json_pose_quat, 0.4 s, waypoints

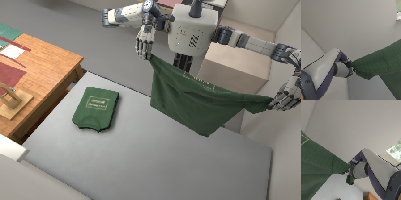R 540 -170 665, 42 5 -90, 90 9 43, 1, tips 14 36 125, 21 52 126, 3 53 127, -13 48 122, -28 49 109. L 638 406 652, 35 -28 -89, -88 23 -42, 0, tips 15 -40 125, 22 -51 126, 5 -49 127, -12 -46 122, -28 -49 109. Base. Camera 1175 -4 1299, -53 -12 -84, -27 96 4
{"right": {"position": [0.540, -0.170, 0.665], "rotation": [0.145, 0.655, 0.724, 0.164], "gripper": 0.001, "thumb": [0.014, 0.036, 0.125], "index": [0.021, 0.052, 0.126], "middle": [0.003, 0.053, 0.127], "ring": [-0.013, 0.048, 0.122], "little": [-0.028, 0.049, 0.109]}, "left": {"position": [0.638, 0.406, 0.652], "rotation": [0.057, -0.579, 0.782, -0.223], "gripper": 0.000, "thumb": [0.015, -0.040, 0.125], "index": [0.022, -0.051, 0.126], "middle": [0.005, -0.049, 0.127], "ring": [-0.012, -0.046, 0.122], "little": [-0.028, -0.049, 0.109]}, "base": [0.000, 0.000, 0.000]}

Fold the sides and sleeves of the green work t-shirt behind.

{"right": {"position": [0.537, -0.171, 0.662], "rotation": [0.143, 0.658, 0.722, 0.160], "gripper": 0.000, "thumb": [0.021, 0.079, 0.101], "index": [0.018, 0.026, 0.113], "middle": [0.005, 0.039, 0.119], "ring": [-0.013, 0.047, 0.122], "little": [-0.027, 0.049, 0.109]}, "left": {"position": [0.635, 0.410, 0.663], "rotation": [0.064, -0.581, 0.781, -0.220], "thumb": [0.021, -0.081, 0.100], "index": [0.018, -0.025, 0.113], "middle": [0.005, -0.035, 0.119], "little": [-0.027, -0.049, 0.109]}}
